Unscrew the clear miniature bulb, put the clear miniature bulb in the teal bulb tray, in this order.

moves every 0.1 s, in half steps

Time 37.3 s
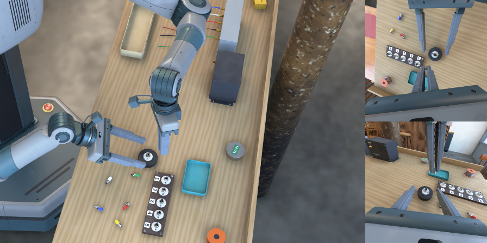C557 R506899476587550503503500400074e376906455 L523889471505597475482526595008e537841567

R445414500e495474462 L589492455426624438500
R453422500e502474466 L588500457426618424500
R463434501 L585504460430612411500
R476458502 L580516466441604402500e499540615
R486476500 L571528471452596396500e496528588
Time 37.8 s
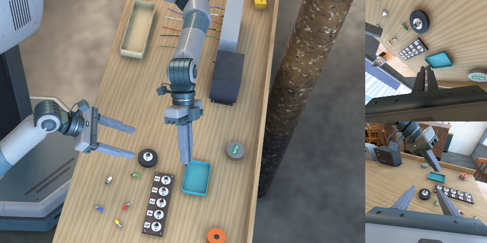C557 R499887476587550503503500400074e376902449 L540890463512570430568546558008e540849593

L559540479471584400500
L544550486485574408500
L527546492495556427500
L513538495502540446500
L504522498502522469500
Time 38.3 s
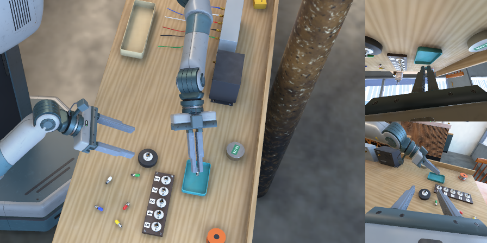C557 R499886476586550503503500400074e376901448 L548899461513558419598505519008e540850600

hold
hold
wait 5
L496496499
R497498497
hold
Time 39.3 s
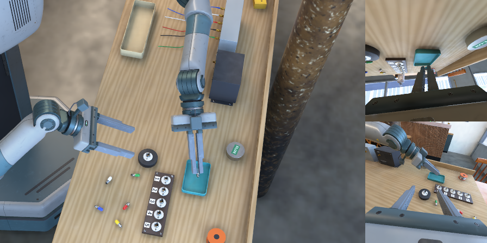C557 R499886476586550503503500400074e376901448 L548900460513558419599501516008e540850599

hold
R497498500
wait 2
L497508500
L497520500
L496530499
L499534499
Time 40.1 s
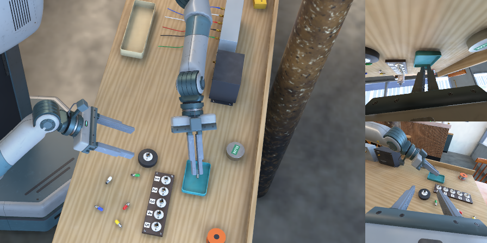C557 R499886476586550503503500400074e376901448 L548902460513558419599501516008e540851599

L497530500
L499522499500500497518
L497512500
hold
L497502500500500500500
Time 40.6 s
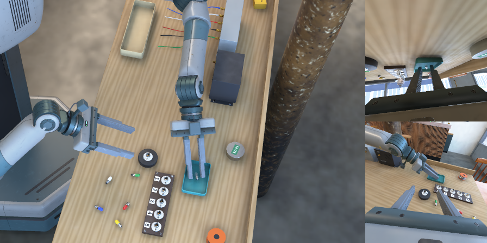C557 R499886476586550503503500400074e376901448 L548907460513558419599500516026e539854599

hold
hold
hold
hold
L497480506
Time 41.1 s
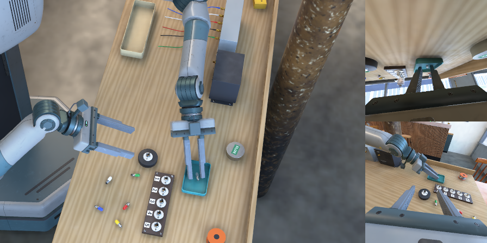C557 R499886476586550503503500400074e376901448 L548907460513558419599500516026e539854599

L496460510500500500506e509474505
L496434518e513458518
L494418527500500500523
L492408534
L491408538500500500505
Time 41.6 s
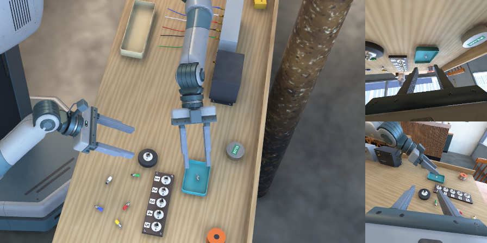C557 R499886476587550503503500400074e376901448 L547894464513557419599500516058e541848603

L490418537
L491434533
L493458521
hold
hold
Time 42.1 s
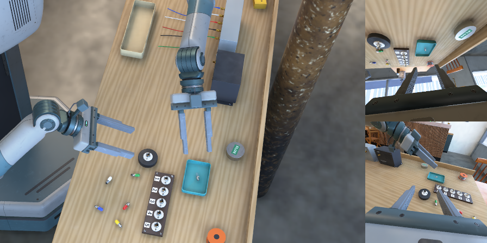C557 R499886476586550503503500400074e376901448 L546884469513557419599500516058e542842608

hold
hold
hold
hold
hold
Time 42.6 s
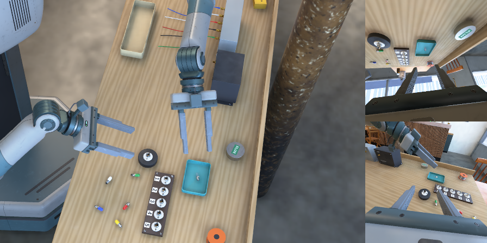C557 R499886476586550503503500400074e376901448 L546884469513557419599500516058e542842609

hold
hold
hold
hold
hold
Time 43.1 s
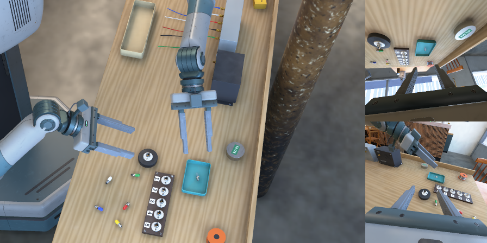C557 R499886476586550503503500400074e376901448 L546884469513557419599500516058e542842609

done
